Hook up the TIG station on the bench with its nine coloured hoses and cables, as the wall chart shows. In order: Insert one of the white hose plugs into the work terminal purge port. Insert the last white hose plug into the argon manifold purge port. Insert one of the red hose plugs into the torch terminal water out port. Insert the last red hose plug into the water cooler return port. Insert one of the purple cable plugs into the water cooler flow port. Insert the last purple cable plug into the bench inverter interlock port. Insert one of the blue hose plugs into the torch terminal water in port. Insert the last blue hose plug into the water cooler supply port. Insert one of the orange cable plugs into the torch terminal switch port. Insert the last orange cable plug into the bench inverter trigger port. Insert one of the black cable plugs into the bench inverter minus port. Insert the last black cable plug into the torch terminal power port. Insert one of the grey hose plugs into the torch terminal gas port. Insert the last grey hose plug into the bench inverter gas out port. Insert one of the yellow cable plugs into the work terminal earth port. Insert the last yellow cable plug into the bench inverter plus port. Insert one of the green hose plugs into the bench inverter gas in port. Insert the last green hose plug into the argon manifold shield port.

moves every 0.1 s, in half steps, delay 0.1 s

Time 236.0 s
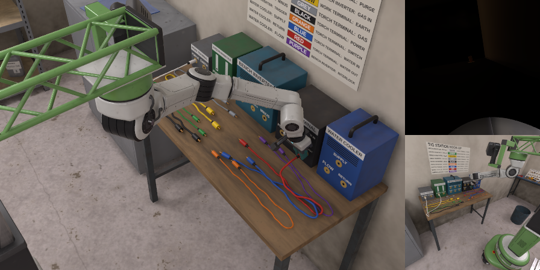C543 R585804545529594519555500417016e491719544

R497500497
hold
hold
R500498500
hold
hold
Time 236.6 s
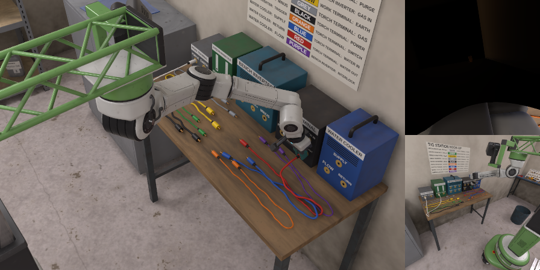C543 R585804545531593520555500417016e491718544

hold
R500498500500500500515
R499498498500500500509
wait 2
R498500501
hold
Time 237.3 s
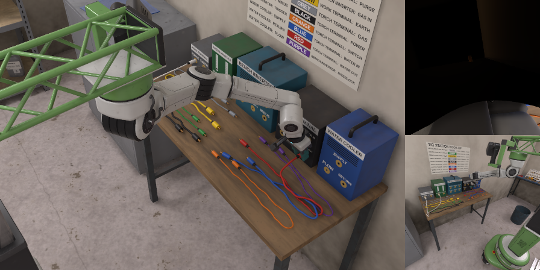C543 R585803545531593520555500417027e491718544

R494490496
R478468486500498500500
R459442479500490500500
R441420472500476500500e460452536
R426408468500462500503e463444535
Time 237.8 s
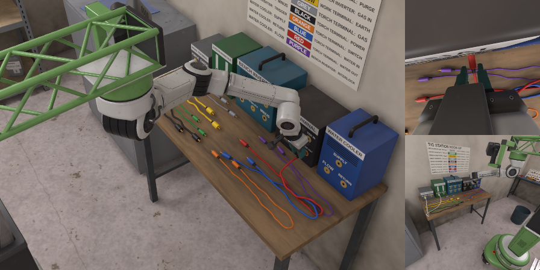C543 R580797543530593521558499418025e486715548

R419404467501454502500
R417406472499448503500
R416408481499446503500
R417420501499444503496e468462517
R421438534501444502500e457468517
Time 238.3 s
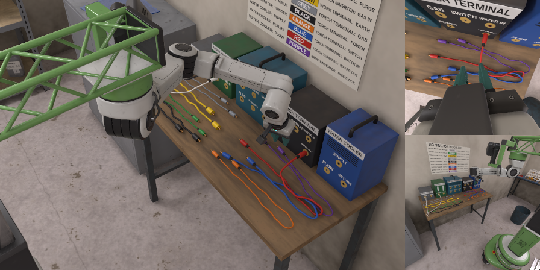C543 R560773536520593531585499448028e476702555

R425462567501444502500e447478518
R432484595499444503506e439494515
R440508605498444501500e447508509
R450536598500444500500e464520503
R461568582500446500500e485540496
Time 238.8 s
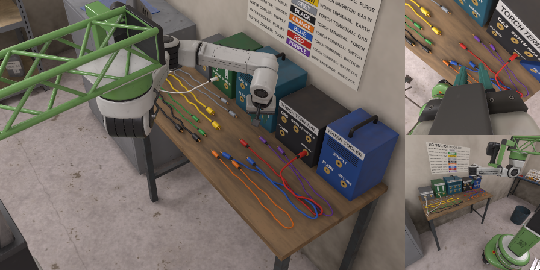C543 R541765554501593536600500497028e463698559

R475594565500448500500e503558488
R482612548500448500500e518568481
R487616539503450501500e527568477
R489604534502456499500e527560477
R493578523500468500500
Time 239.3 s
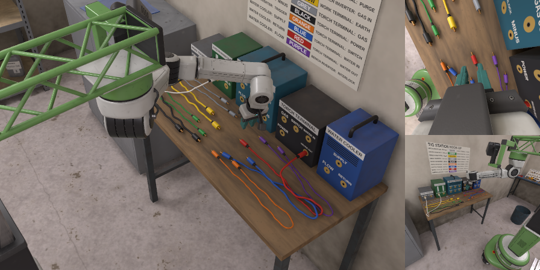C543 R534786570485593532592500540024e464713556

R495550513500480500500
R498522505502490499500
R499506503
hold
hold
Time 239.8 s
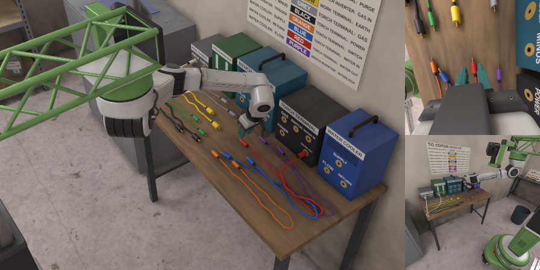C543 R533801574479593529580500559024e467720553

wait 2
R505524496500502500500
R507550490
R505554491500502500500
R503538497
R501530497
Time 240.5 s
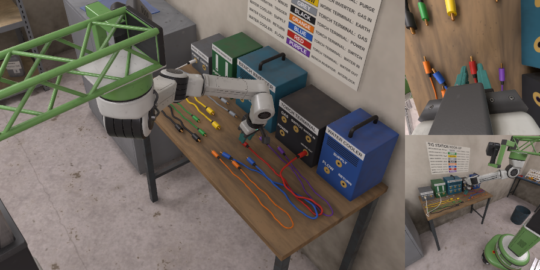C543 R534809573479593529581500558024e469724550

R500526500
R500516500
hold
hold
R499500498500500500476
Re503494503
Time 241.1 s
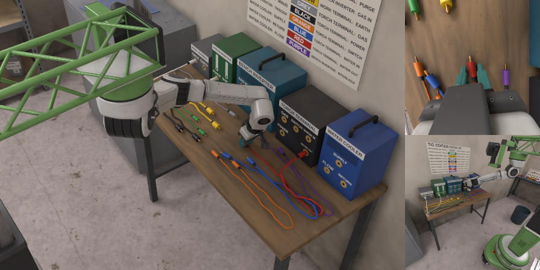C543 R534815573479593530581500558024e470727548

hold
hold
R500498500
hold
hold
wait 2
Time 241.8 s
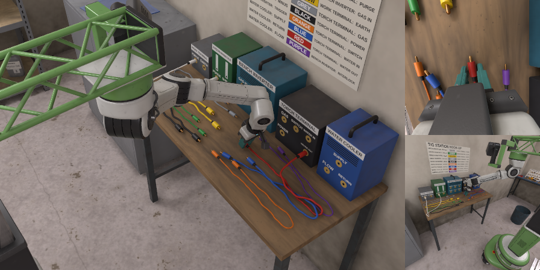C543 R534815573479593529581500558024e471726549

hold
hold
hold
R507472490500506500500
R515442480500514500500
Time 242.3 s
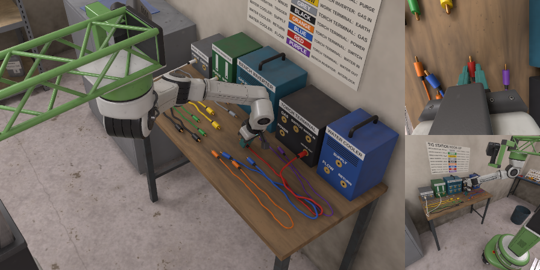C543 R534815573479593529581500558016e471726549

R534428458500530500500
R551428434500544500500e517462512
R564436420500552500500e532460507
R566444414500554500500e540466501
R568460409498554501500e549476493
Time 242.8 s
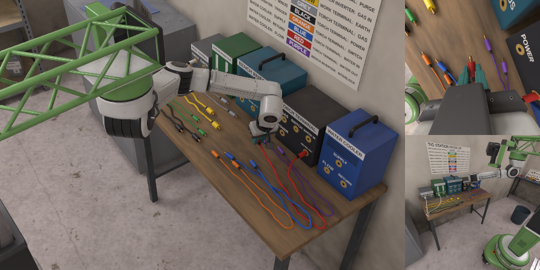C543 R546797558491593535597500526016e473718552

R573474405498554501500e557482485
R576488401500554500500e562490478
R577496400500554500500e564496472
R577498399499554498500e566498467
R577500399499554498500e565498464
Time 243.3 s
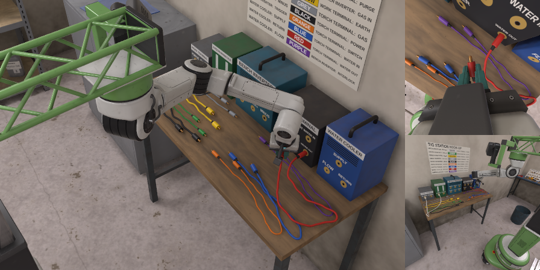C543 R566792532508593535597501476016e488714548

R579504400499554498500e568502456
R582512405499554498500e566504452
R586524414499554498500e562510447
R589536426500554500500e557514443
R589540444500548500500e553520438
